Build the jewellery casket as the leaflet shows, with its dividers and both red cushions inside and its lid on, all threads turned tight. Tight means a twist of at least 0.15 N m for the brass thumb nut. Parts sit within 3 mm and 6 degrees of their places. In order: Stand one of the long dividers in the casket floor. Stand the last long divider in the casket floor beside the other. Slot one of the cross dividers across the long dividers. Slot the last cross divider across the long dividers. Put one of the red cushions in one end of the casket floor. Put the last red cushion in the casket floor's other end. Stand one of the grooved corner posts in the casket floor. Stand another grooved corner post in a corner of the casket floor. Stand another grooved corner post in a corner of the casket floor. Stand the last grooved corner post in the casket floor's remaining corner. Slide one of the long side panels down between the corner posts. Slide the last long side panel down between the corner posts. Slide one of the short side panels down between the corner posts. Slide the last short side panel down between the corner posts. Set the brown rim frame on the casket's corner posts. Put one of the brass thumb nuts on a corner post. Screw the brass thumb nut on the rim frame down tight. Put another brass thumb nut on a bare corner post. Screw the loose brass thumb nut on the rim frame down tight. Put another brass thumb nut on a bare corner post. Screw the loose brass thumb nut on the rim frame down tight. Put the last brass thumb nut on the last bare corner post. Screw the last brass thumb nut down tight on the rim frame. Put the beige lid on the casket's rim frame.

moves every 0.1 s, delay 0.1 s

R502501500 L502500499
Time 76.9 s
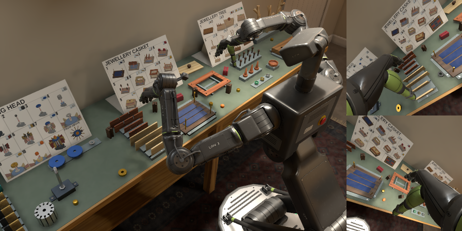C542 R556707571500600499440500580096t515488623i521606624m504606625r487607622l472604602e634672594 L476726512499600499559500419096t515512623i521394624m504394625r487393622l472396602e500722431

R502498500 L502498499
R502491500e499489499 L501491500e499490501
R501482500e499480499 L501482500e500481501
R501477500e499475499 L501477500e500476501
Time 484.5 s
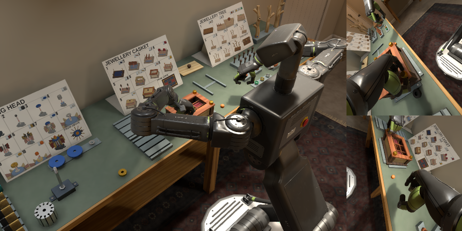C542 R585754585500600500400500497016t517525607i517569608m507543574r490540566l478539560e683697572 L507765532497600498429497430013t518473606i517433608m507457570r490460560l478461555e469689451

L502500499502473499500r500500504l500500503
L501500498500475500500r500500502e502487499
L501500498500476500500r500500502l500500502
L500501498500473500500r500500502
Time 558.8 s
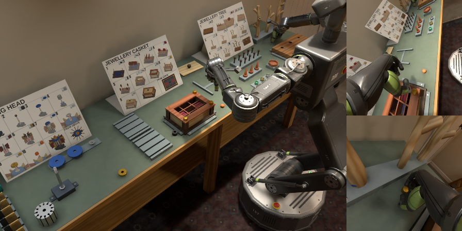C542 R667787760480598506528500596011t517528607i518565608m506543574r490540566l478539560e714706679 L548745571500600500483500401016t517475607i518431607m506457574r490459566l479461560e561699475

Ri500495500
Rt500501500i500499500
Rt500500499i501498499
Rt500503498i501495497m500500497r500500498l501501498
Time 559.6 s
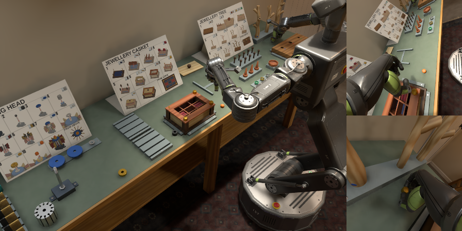C542 R669786758480598506528500596007t518530606i518562608m507544570r490540562l479540556e716705679 L548745571500600500483500401016t517475607i518431607m506457574r490459566l479461560e561699475

R513498485m500500497r500500497l500500498
R512502486i502491496m500500497r500500497l500501498
R508504491
R503504496i502492496m500500497r500501497l500501498
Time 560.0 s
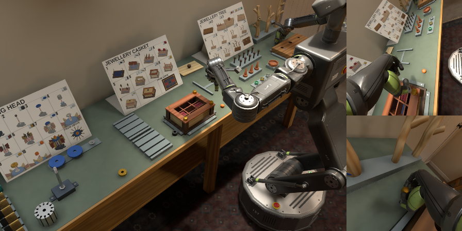C542 R673786753480598506528500596007t518531606i518562608m507544567r490540559l479540554e723704678 L548745571500600500483500401016t517475607i518431607m506457574r490459566l479461560e561699475

R501503498t500505497i501492496m500500497l500501498
Rl500501498
Ri501493496m500501498r499501499
Rt500504498
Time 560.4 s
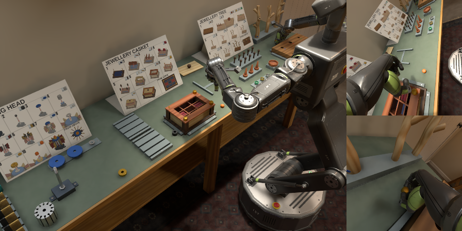C542 R673786753480598506528500596007t518531606i518562608m507544564r490541557l478542552e724704677 L548745571500600500483500401016t517475607i518431607m506457574r490459566l479461560e561699475

Rm500501499r499502499
Ri501492496
hold
Ri501493497
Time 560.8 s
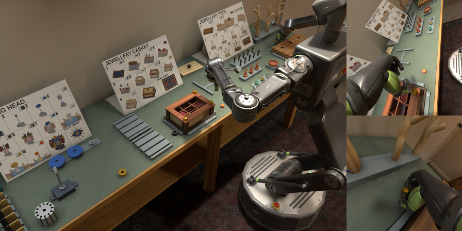C542 R673787753480598506528500596008t518531606i518562608m507545563r490543556l478542551e724704677 L548745571500600500483500401016t517475607i518431607m506457574r490459566l479461560e561699475

Rt500502499i501497499
Rt500499500i501500500
Rt500497501i500503500
Rt499495500i499504499
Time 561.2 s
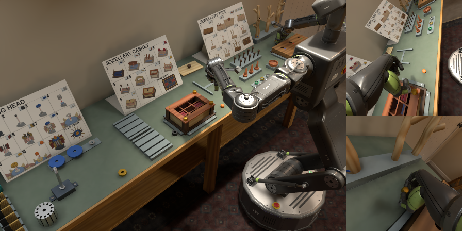C542 R673787753480598506528500596011t518529607i518564609m507545563r490543556l478542551e724704677 L548745571500600500483500401016t517475607i518431607m506457574r490459566l479461560e561699475

Rt500494501i499506499m500499504r500499502l500499501
Rt499497499m500498507r500499504l500500503
Ri500502500m500498507r501497505l500499503
Rm500500506r500499506l501497504
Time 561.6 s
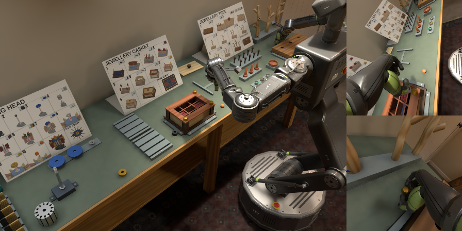C542 R673787753480598506528500596016t517525606i517569608m507543570r490540561l478541554e724704677 L548745571500600500483500401016t517475607i518431607m506457574r490459566l479461560e561699475

R500500500499499498500m500501505l501498504
R500500500499497496500r500501503l501499503
R500500500499495494500r500500502
R500500500498493492500r500500502l500500502
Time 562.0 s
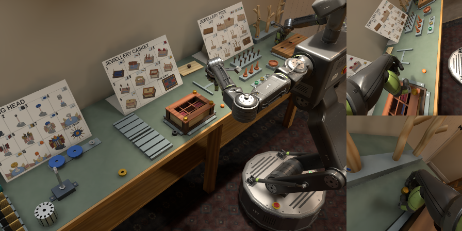C542 R673786753485599504524500597016t517525606i518569608m507544574r490541565l479539558e722704678 L548745571500600500483500401016t517475607i518431607m506457574r490459566l479461560e561699475

R500500500498492491500
R500501500498492491500
R500501499499494492500
R500500500499496494500
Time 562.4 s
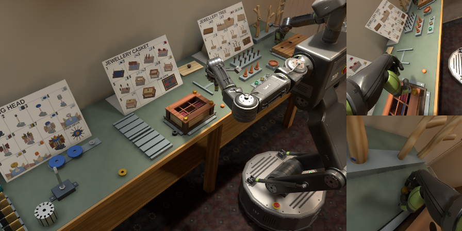C542 R674787753497600500513500599017t517525606i518569608m507544574r490540566l478539559e719704679 L548745571500600500483500401016t517475607i518431607m506457574r490459566l479461560e561699475

hold
R500501499500499499500
R500501499e498494501
Re498495501
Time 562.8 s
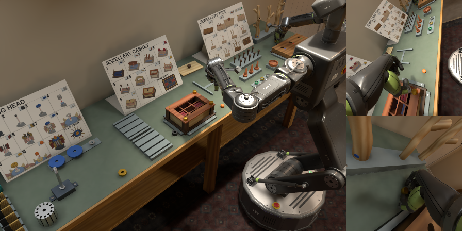C542 R674787753500600499511501599017t517525606i518569608m507544574r490540566l478539559e718703679 L548745571500600500483500401016t517475607i518431607m506457574r490459566l479461560e561699475

hold
hold
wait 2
Rt501505500i500495500
hold
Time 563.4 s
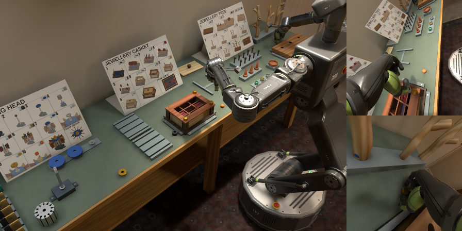C542 R674787753500600499511500599016t517525606i518569608m507544574r490540566l478539559e718703679 L548745571500600500483500401016t517475607i518431607m506457574r490459566l479461560e561699475

Ri500495500
Ri500495500
Rt500501500
Rt500499500i501498499
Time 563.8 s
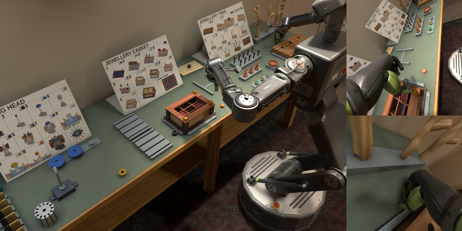C542 R674787753500600499511500599009t518529606i518562608m507544574r490540566l478539559e718703679 L548745571500600500483500401016t517475607i518431607m506457574r490459566l479461560e561699475

Rt500503498i501496497m500500497r500500497l501501498
Rt500506497i501494496
R501497499m500500497r500500497l501501497
R501487499t500507498i501492497m500500497r500500497
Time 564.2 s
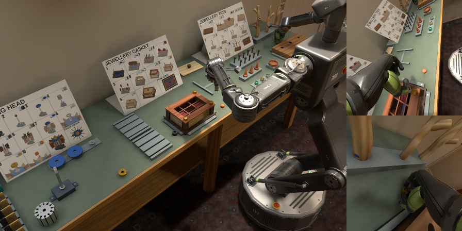C542 R674786753500600499511501599007t518531605i518562607m507544571r490541563l479540557e718702679 L548745571500600500483500401016t517475607i518431607m506457574r490459566l479461560e561699475

R501475499m500500497l500500498
R501462499m500500497r500500497l500500498
R501453499t501506497m500500497l500500498
R500448499m500500497r500501497l500501498
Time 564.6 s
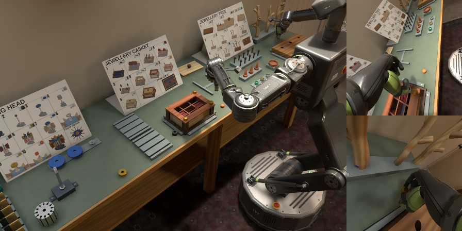C542 R674771753500600500511500599007t518531606i518562608m507544567r490540560l479540554e723697678 L548745571500600500483500401016t517475607i518431607m506457574r490459566l479461560e561699475

R499449497500498500500e512479495
R495456492500493500500m500500497r500501497l500501498
R490467484499488500500
R482482475499484500500
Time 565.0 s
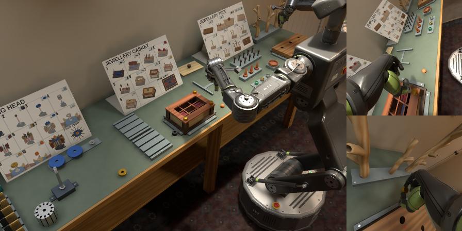C542 R671752750500600500501500600007t518531606i518562608m507544564r490541557l478541552e729690676 L548745571500600500483500401016t517475607i518431607m506457574r490459566l479461560e561700475

R477495469500482500500m500501499r500501499l500501499
R475499466500481500500
R475499466500481500500
R475499466500481501500e506497497
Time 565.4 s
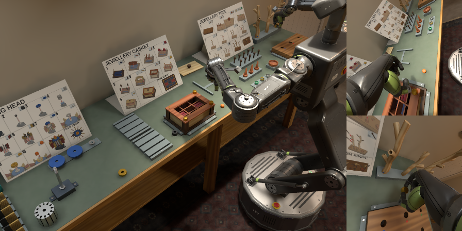C542 R661750736501600500474500596008t518531606i518562608m507545563r490542556l478542551e734690674 L548745571500600500483500401016t517475607i518431607m506457574r490459566l479461560e561700475

R476499466500481501500
R476499466500480500500
R475499466499480500500
R475499466499481500500
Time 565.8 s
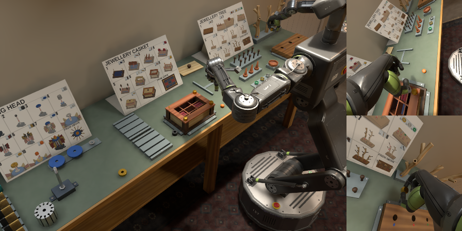C542 R651749721501600500447500585008t518531606i518562608m507545563r490542556l478542551e735690673 L548745571500600500483500401016t517475607i518431607m506457574r490459566l479461560e561700475

R475499466500481500500r499501500
R475499466500481501500e494494502
R475499466500481501500t499505498
R476499466500481500500
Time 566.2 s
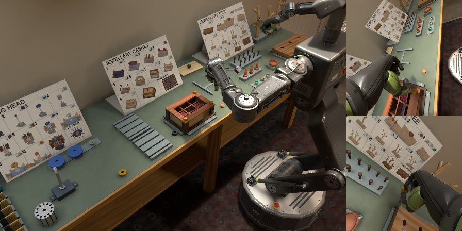C542 R638748704500600500422500563008t518531606i518562608m507545563r489543556l478542551e732688674 L548745571500600500483500401016t517475607i518431607m506457574r490459566l479461560e561700475

R476500465500481500500
R475498466500481501500
R476498466500481500500
R476499466500481500500e482493505
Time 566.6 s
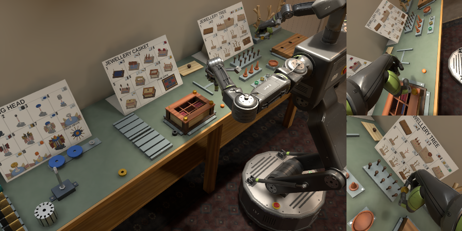C542 R628748690500600501408500538008t518531606i518562608m507545563r489543556l478542551e727688676 L548745571500600500483500401016t517475607i518431607m506457574r490459566l479461560e561700475

R476499466499481500500
R475499467500481501500
R475499466500481501500
R476499466500481500500
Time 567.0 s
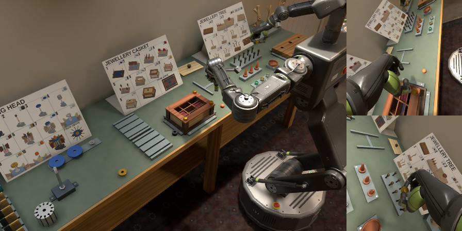C542 R617747675500600500401500510008t518531606i518562608m507545563r489543556l478542551e717686679 L548745571500600500483500401016t517475607i518431607m506457574r490459566l479461560e561699475

R476498467500481500500e473496504
R476499466500481500500e472496503
R476499466500481501500e472498502
R476499466500481501500e470500501
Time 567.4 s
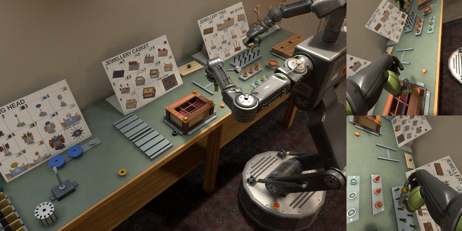C542 R608746662500600501401500485008t518531606i518562608m507545563r489543556l478542551e705685680 L548745571500600500483500401016t517475607i518431607m506457574r490459566l479461560e561700475

R476498466500481500500e468500500
R476499466500481500500e467502499
R476500466500481500500e465504497
R476499467500481500500e464505495
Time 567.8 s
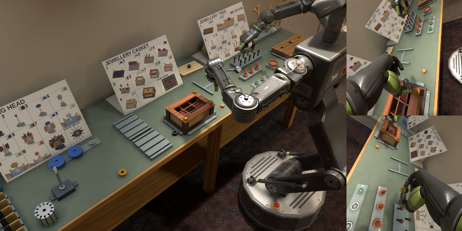C542 R597746647500600501410500457008t518531606i518562608m507545563r489543556l478542551e690686679 L548745571500600500483500401016t517475607i518431607m506457574r490459566l479461560e561699475

R477499466499481501500e463506493
R477498466500481501500
R478499468500482500500
R479499471500484500500
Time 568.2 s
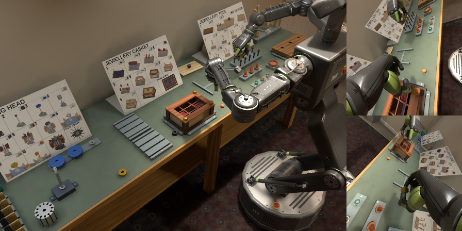C542 R585745631500600500427500431008t518531606i518562608m507545563r489543556l478542551e674689675 L548745571500600500483500401016t517475607i518431607m506457574r490459566l479461560e561700475

R482500474500486501500
R486500479500490501500
R491500485500494501500
R497499493
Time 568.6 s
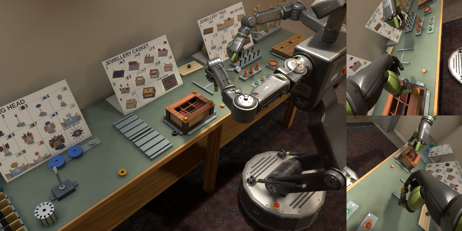C542 R579744623499600500437500422008t517531606i518562608m507545563r489543556l478542551e663692671 L548745571500600500483500401016t517475607i518431607m506457574r490459566l479461560e561700475

R501500498500499500500e497496498
Re499496499
hold
hold
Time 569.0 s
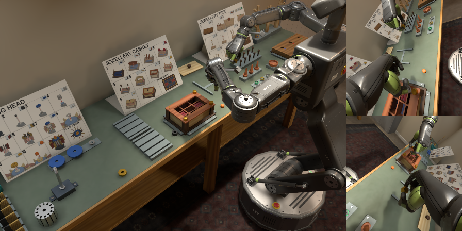C542 R579744623500600500438500422008t517531606i518562608m507545563r489543556l478542551e663692670 L548745571500600500483500401016t517475607i518431607m506457574r490459566l479461560e561700475

R501500500
hold
Rt500504498i501493497
hold
hold
R502501501
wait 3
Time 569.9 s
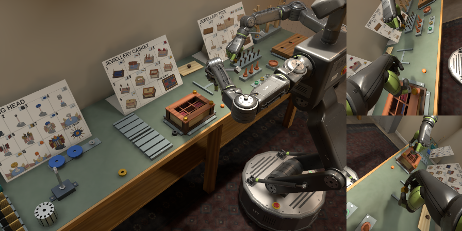C542 R579745623500600500438500422008t517531606i518562608m507545563r489543556l478542551e663692670 L548745571500600500483500401016t517475607i518431607m506457574r490459566l479461560e561700475

B500501500
B500505500
B501511500
B502518500
B502525500
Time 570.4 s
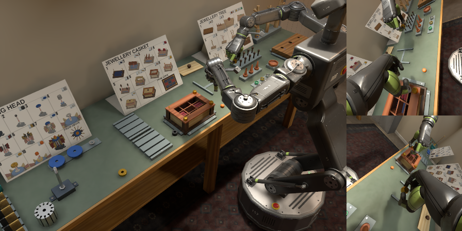C542 R577744622499600500438500422008t517531606i518562608m507545563r489543556l478542551e659692668 L546745569500600500483500401016t517475607i518431607m506457574r490459566l479461560e558700472

B502532500
B503538500
B503543501
B503547501
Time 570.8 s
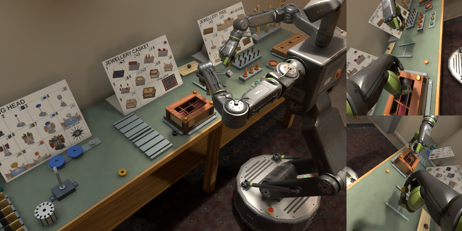C542 R565745613500600500438500422008t517531606i518562608m507545563r489543556l478542551e646692658 L534745560500600500483500401016t517475607i518431607m506457574r490459566l479461560e545700463

B504551500
B505555500
B504559500
B504560501
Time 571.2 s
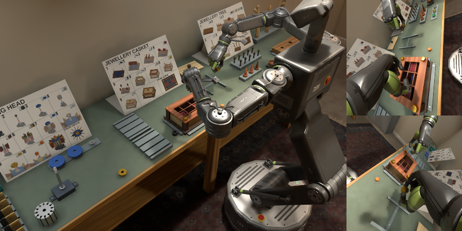C542 R548744600499600500438499422008t517531606i518562608m507545563r489543556l478542551e628692644 L517745547499600500483500401016t517475607i518431607m506457574r490459566l479461560e527700449

B505562501
B505562501
B504560500
B504558500
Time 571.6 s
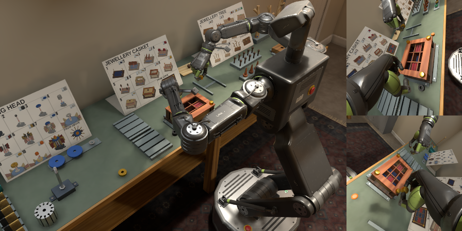C542 R525745582500600500438500422008t517531606i518562608m507545563r489543556l478542551e606692628 L494746529500600501484501401016t517475607i518431607m506457574r490459566l479461560e505700432

B505556500
B504554500
B504550501
B504546501
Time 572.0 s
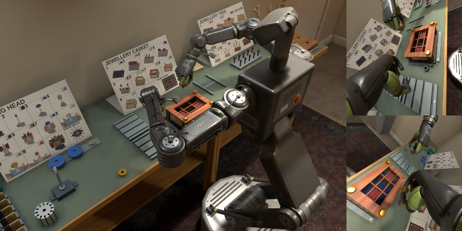C542 R506745568500600500438500422008t517531606i518562608m507545563r489543556l478542551e587692614 L475745515500600500484500401016t517475607i518431607m506457574r490459566l479461560e487700418

B503541500
B502535500
B502530500
B502522500
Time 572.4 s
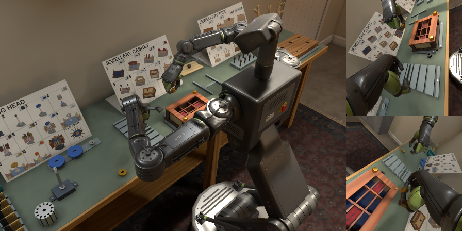C542 R492745557500600500438500421008t517531606i518562608m507545563r489543556l478542551e575692605 L461745504500600501484501401016t517475607i518431607m506457574r490459566l479461560e474699409

R501500500 B501515500
B501508500
hold
hold
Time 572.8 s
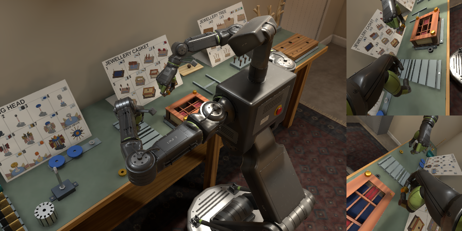C542 R488744554500600500438500422008t517531606i518562608m507545563r489543556l478542551e571692602 L456745501500600501484501401016t517475607i518431607m506457574r490459566l479461560e470700406

hold
hold
Rt501505497
hold
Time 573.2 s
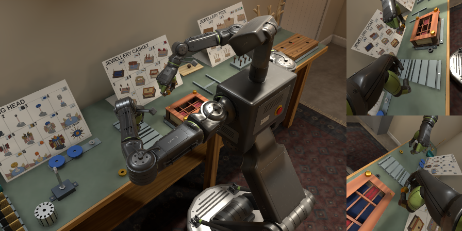C542 R488744554500600500438500422008t518531606i518562608m507545563r489543556l478542551e571692602 L457745501500600500484500401016t517475607i518431607m506457574r490459566l479461560e471700406

hold
hold
hold
R502502499500496500500
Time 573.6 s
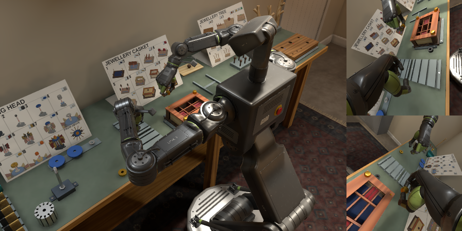C542 R488744554500600500438500422008t518531606i518562608m507545563r489543556l478542551e571692602 L457745501500600500484500401016t517475607i518431607m506457574r490459566l479461560e471700406

R502505498500492500500
R502507497500489500500
R503509497500486500500
R503510497500483500500
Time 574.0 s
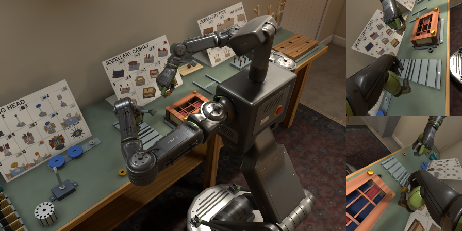C542 R488747553500600500451500413008t518531606i518562608m507545563r489543556l478542551e569696600 L457745501500600500484500401016t517475607i518431607m506457574r490459566l479461560e471700406

R503511497499482500500
R503511497499482500500
R503511497500482500500e486507490
R502511497500482500500e486504489
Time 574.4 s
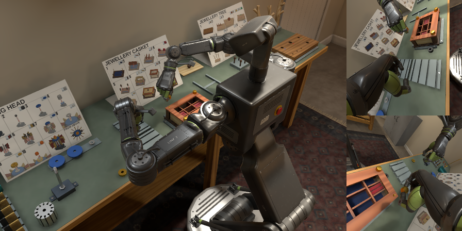C542 R489751552500600499473499404008t518531606i518562608m507545563r489543556l478542551e564701597 L457745501500600500484500401016t517475607i518431607m506457574r490459566l479461560e471700406

R502511498500482500500
R502512499500482499500
R501511500500483500500
R501510500500484500500
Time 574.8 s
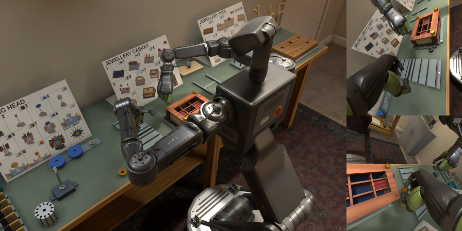C542 R489755551501600498500498400008t518531606i518562608m507545563r489543556l478542551e557705592 L457745501500600500484500401016t517475607i518431607m506457574r490459566l479461560e471700406

R502509500500486500500
R502509500501490500500
R501508500501495500500
R501505499500498500500
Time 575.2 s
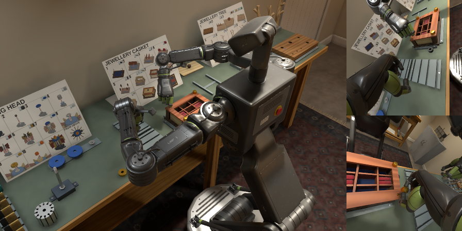C542 R489760552501600498519498402008t518531606i518562608m507545563r489543556l478542551e554707588 L457745501500600500484500401016t517475607i518431607m506457574r490459566l479461560e471700406

hold
R502500500
hold
hold
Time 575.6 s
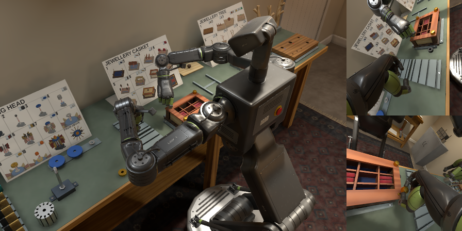C542 R489760552501600498519498402008t518531606i518562608m507545563r489543556l478542551e553707588 L457745501500600500484500401016t517475607i518431607m506457574r490459566l479461560e471700406

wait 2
R501501502500500501500
R500501504499500503500
R500501505498500505500
R501501505498500504500
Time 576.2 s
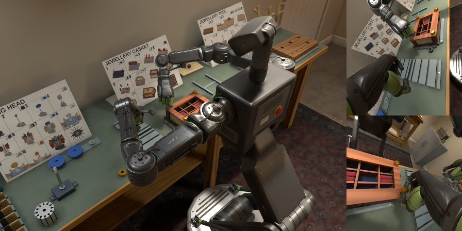C542 R489760553498600497519498402008t518531606i518562608m507545563r489543556l478542551e555708589 L457745501500600500484500401016t517475607i518431607m506457574r490459566l479461560e471700406

R501502502499500502500
R501503500
R501505500e499497499
R501506500
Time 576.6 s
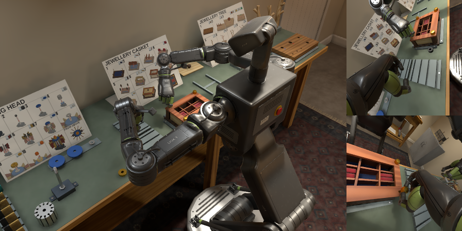C542 R489761553495600496519497402008t518531606i518562608m507545563r489543556l478542551e556708589 L457745501500600500484500401016t517475607i518431607m506457574r490459566l479461560e471700406

R501506500
R502507500
R502506500
R502506500
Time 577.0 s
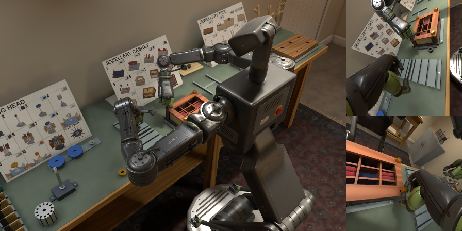C542 R489764553495600496519497402008t518531606i518562608m507545563r489543556l478542551e555709589 L457745501500600500484500401016t517475607i518431607m506457574r490459566l479461560e471700406

R501506500
R501506500
R501505500
R501504501
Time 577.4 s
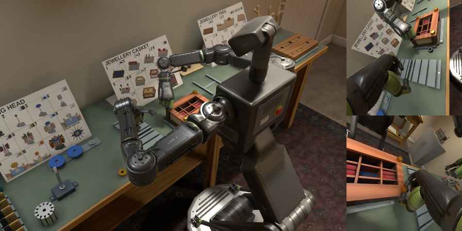C542 R489766553496600496519497402008t518531606i518562608m507545563r489543556l478542551e555710589 L457745501500600500484500401016t517475607i518431607m506457574r490459566l479461560e470700406

R501500500
hold
hold
hold
hold
